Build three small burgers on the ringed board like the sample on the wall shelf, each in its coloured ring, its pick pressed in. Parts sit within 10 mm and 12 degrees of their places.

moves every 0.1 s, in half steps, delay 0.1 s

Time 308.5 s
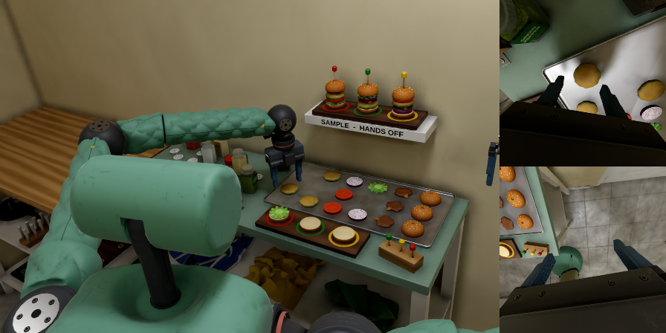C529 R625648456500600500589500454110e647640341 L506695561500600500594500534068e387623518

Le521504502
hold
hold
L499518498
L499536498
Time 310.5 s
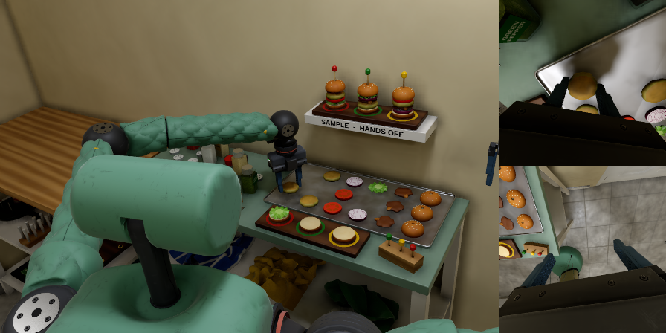C529 R625648456500600500589500454110e647640341 L508696554500600500597500522051e387623518

L513480430500534500500
L511484434500536500500e512494499
L511488439500536500500e514496500
L511486439500538500500e517496500
L510488440500536500500
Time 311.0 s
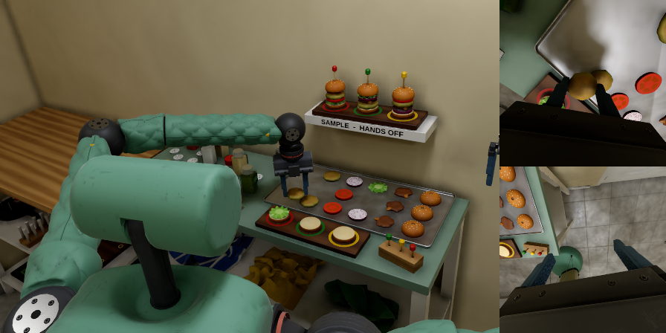C529 R625648456500600500589500454110e647640341 L511693537500600501599500489050e387620517

L510486440500536500500
L509488443500536500500
L510488440497536499500
L511488434497536499500
L513486430500536500500
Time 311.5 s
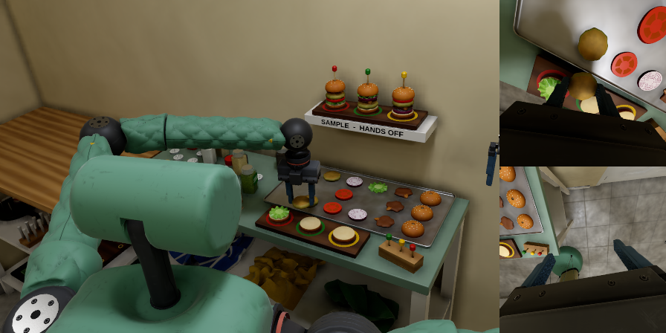C529 R625648456500600500589500454110e647640341 L514691523500600500592500461050e388620517

L513488430500534500500
L513494430500528500500e527498501
L508506448500518500500
L504512468
L500512486
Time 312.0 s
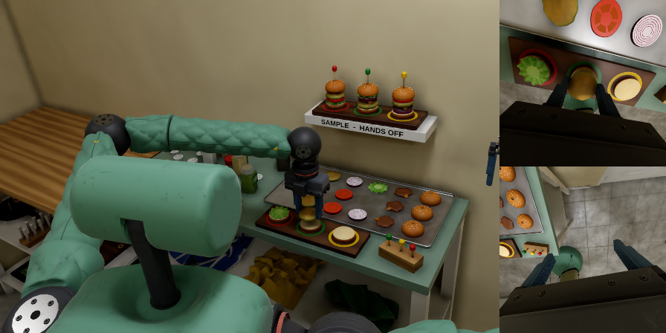C529 R625648456500600500589500454110e647639341 L517692508500600500582500442050e392619517

L498502497
hold
hold
L497506499
L498516501
